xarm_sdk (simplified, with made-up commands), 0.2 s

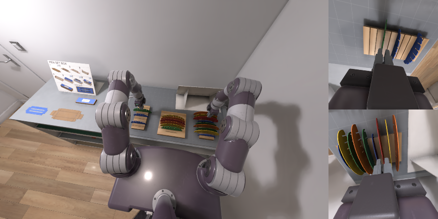R 502 -281 113, -1 0 -100, 100 0 -1, 10. L 500 275 107, -1 0 -100, -100 1 1, 8. Base. Camera 14 11 872, 54 8 -84, 15 -99 0
right.set_servo_cartesian([501.6, -281.3, 113.5, -179.4, -0.2, 90.0])
right.set_gripper_position(90)
left.set_servo_cartesian([499.8, 274.7, 107.4, 179.6, -0.1, -90.3])
left.set_gripper_position(74)
base.move(0.0, 0.0, 0.0)

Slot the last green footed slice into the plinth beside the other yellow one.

right.set_servo_cartesian([501.4, -281.5, 113.5, -179.4, -0.2, 90.0])
left.set_servo_cartesian([503.8, 282.4, 104.4, 179.9, 0.4, -90.2])
left.set_gripper_position(82)
base.move(0.0, -0.2, 0.0)
